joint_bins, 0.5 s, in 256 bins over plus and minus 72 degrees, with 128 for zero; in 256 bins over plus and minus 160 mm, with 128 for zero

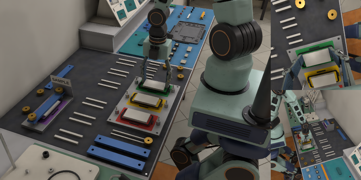R joints 39 24 18 144 -28 15 -87, 292 -112 823, -1 0 -100, -100 -1 1, 87. Torso joints 342. Base. Camera 22 748 1477, 30 -73 -62, -92 -38 0

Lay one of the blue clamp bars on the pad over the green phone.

129 128 129 128 129 129 127 181 128 128 128 128
